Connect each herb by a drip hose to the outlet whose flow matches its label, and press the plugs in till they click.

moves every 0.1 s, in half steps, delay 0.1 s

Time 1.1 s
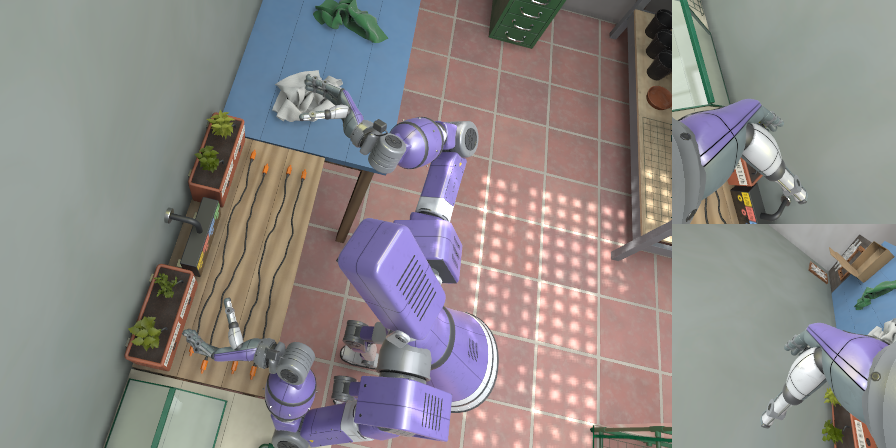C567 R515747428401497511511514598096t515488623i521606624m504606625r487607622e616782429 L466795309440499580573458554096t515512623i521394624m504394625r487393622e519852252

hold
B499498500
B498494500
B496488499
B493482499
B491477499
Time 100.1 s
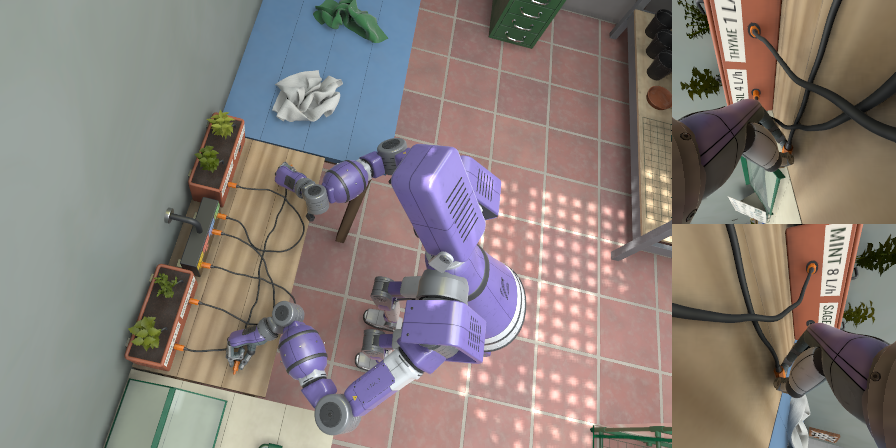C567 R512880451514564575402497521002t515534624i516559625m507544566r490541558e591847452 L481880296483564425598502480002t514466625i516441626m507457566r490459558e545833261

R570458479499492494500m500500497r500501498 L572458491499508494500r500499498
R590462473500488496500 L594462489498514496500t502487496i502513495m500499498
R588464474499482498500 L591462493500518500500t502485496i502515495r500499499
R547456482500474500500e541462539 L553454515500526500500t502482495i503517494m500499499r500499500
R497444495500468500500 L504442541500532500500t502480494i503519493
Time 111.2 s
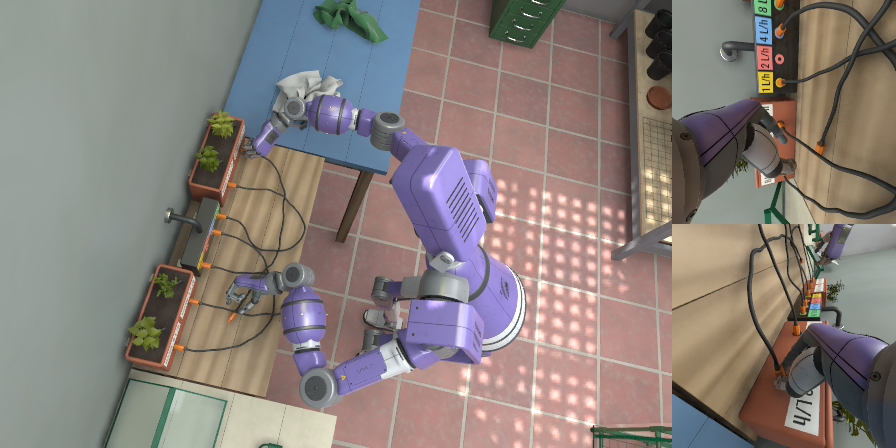C567 R475872463428568514480500402002t516535623i516559625m507545562r490543556e581826461 L477868334456564437582501443015t515474624i516432625m506456574r490460566e535833278

L502552517503478505500e500528543
L501548511503482505500
L497550499502490504500
L492544489
L488532481
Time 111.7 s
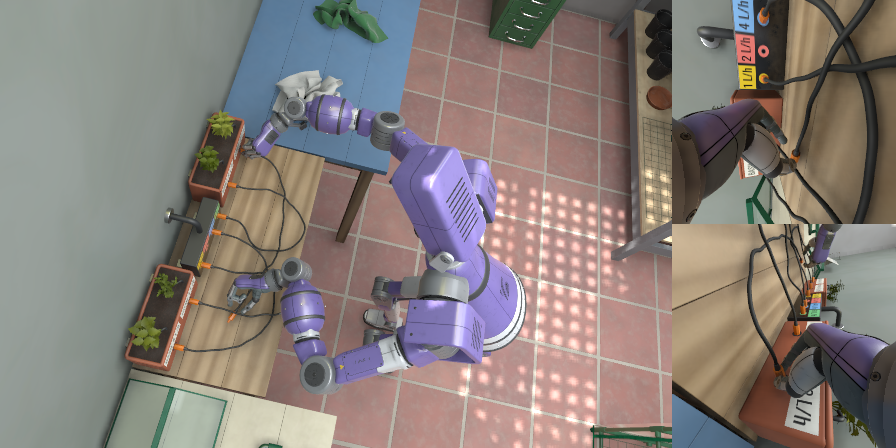C567 R475872463428568514480500402002t516535623i516559625m507545562r490543556e581826461 L477880335462564433589505454015t515474624i516432625m506456574r490460566e536839284

L489520479500500500500
L489510479
L491506482
L494506489
L497504495t502502501
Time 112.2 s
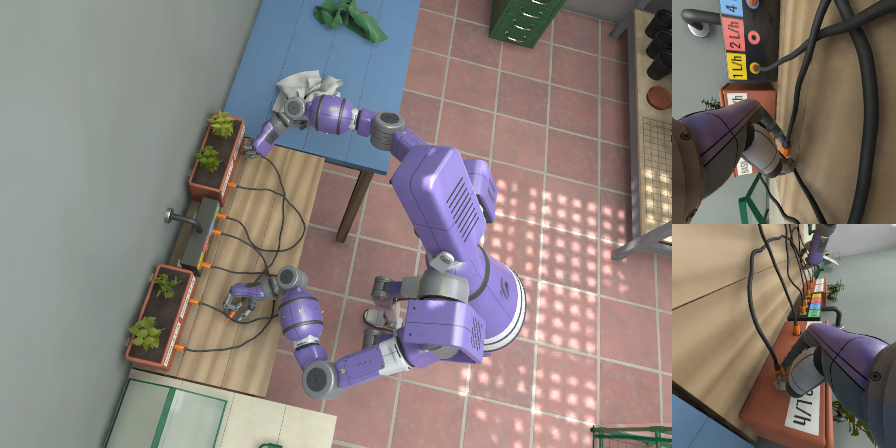C567 R475872463428568514480500402002t516535623i516559625m507545562r490543556e581826461 L474883331462564433589505454014t514473624i516432625m506456574r490460566e537839281

hold
hold
Lt503503501
hold
Lt504503501
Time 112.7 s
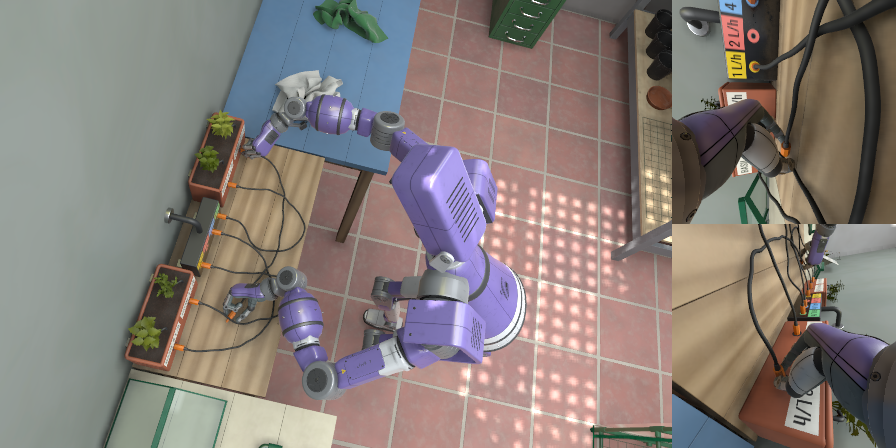C567 R475872463428568514480500402002t516535623i516559625m507545562r490543556e581826461 L474883331462564433589505454014t514473624i516432625m506456574r490460566e537839281

Lt504504501
L497502499500506500500
L495504498502520499500
L494504497502524499500
Lt504502500
